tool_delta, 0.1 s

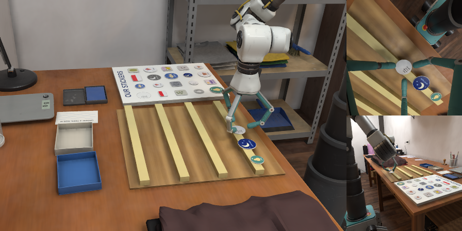R 227 622 991, 0 100 0, 45 0 -89, 47, tips 0 -30 167, 26 15 168, -26 15 168. Base. Camera 636, 3 50 87, 100 -6 0

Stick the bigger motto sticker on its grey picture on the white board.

R500499502500500500499t500500500i500500500m500500500 B500500500
